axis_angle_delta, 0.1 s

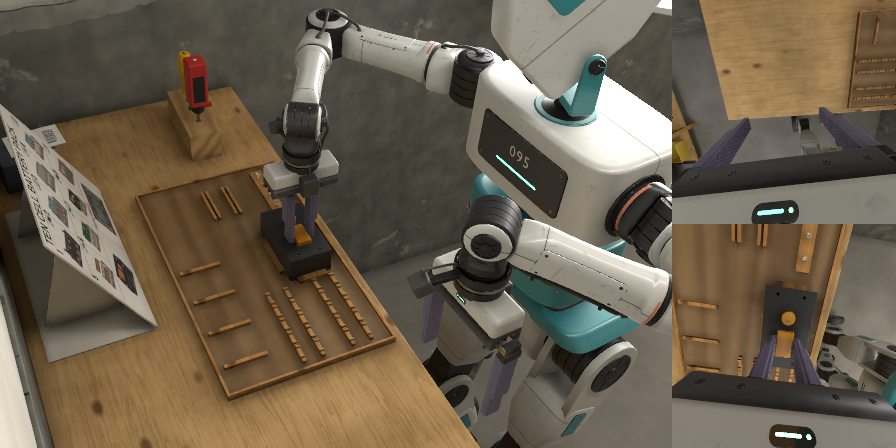R 406 -264 76, 1 0 -100, -100 8 -1, 29. L 441 251 261, 0 0 -100, 0 -100 0, 128. Base. Camera 975 753 1154, -40 -62 -67, -86 50 5

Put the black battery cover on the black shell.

right position: 0.0 0.0 -0.1; gripper: 4.0
left position: 0.0 0.0 0.0
base: 0.0 0.0 0.0
